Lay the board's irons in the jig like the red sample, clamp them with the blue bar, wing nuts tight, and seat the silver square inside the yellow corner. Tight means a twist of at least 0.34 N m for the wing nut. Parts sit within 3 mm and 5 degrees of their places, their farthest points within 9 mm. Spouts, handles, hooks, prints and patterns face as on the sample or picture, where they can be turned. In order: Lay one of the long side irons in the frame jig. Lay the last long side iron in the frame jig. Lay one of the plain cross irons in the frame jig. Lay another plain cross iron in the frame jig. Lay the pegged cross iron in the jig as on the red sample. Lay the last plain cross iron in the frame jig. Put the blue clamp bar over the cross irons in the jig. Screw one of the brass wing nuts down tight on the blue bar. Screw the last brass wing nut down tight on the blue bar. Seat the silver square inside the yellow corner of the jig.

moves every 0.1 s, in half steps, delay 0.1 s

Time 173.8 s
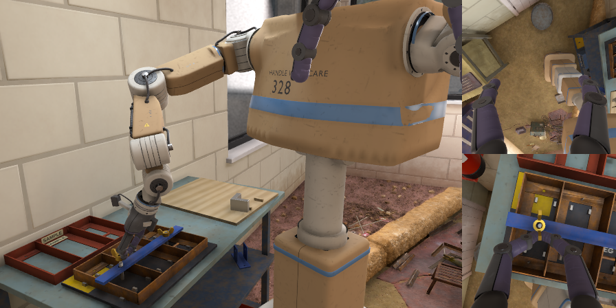C514 R432614447458590513530500595000t500493645i500508646e449513474 L529500324500600500436500577126t500575646i500426647e575435357

R501498504
R501498506
hold
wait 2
R500502500502500491500i500457466
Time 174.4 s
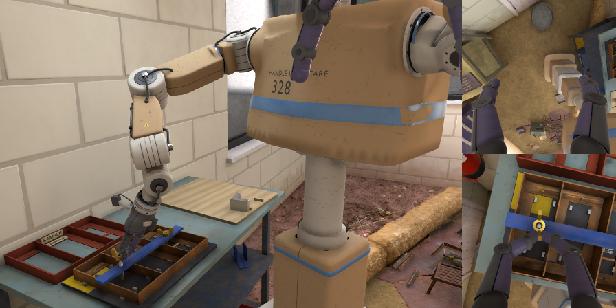C514 R432614448458590513530500595000t500493645i500508646e448513475 L529500324500600500436500577126t500575646i500426647e575435357

R500508500503500485500
R500508502502500489500
R501506504
R500504502
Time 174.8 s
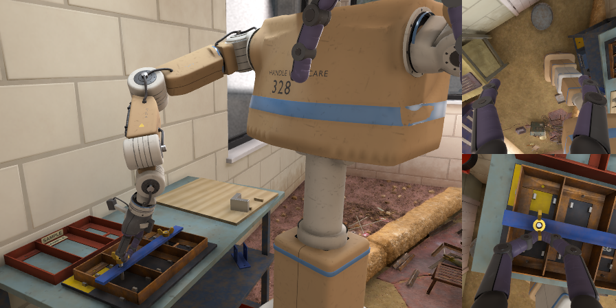C514 R432616448465592515530496595000t500493645i500508646e448513475 L529500324500600500436500577126t500575646i500426647e575435357

R502504502
R502504502
R502504502
R502504502
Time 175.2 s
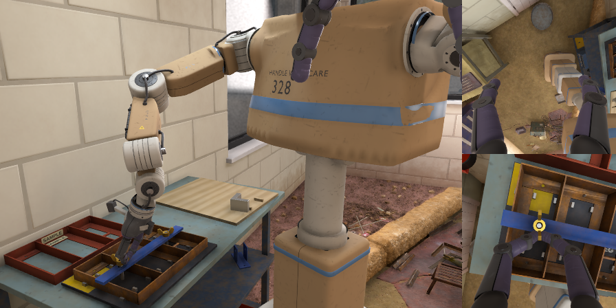C514 R432617448464592515530496595000t500493645i500508646e449514475 L529500324500600500436500577126t500575646i500426647e575435357

hold
hold
R502500502t500515493i500475486
R502498502t500499500i500499500
R502498502t500498500i500502500
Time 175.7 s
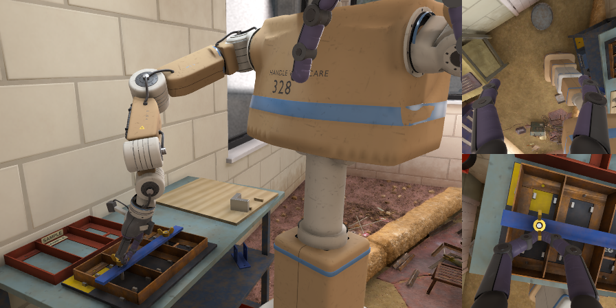C514 R432617448464592515530496595000t500493645i500508646e449514475 L529500324500600500436500577126t500575646i500426647e574435357

R502496500t500496500i500503500
R503492487t500494500i500505500
R502490473i500505500
R493488467499498496500i500503499
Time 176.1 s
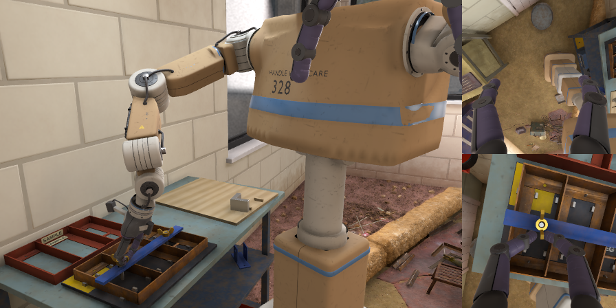C514 R432616446465592515530496595012t500487645i500516648e449514474 L529500324500600500436500577126t500575646i500426647e575435357

R481490467497496495500
R469492478497496495500t500499501i500495498
R461492492497496495500i500492497
R459494509497494495500i500489497
